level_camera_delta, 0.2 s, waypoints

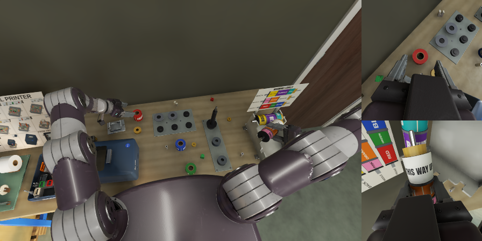R 438 744 409, -52 57 64, 29 82 -50, 55. L -290 783 562, 51 75 42, 63 0 -78, 71. Base. Camera 902, 0 85 53, 100 0 0

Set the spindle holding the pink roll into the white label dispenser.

R520510505490509510490 L499500500500500500500 B500500501
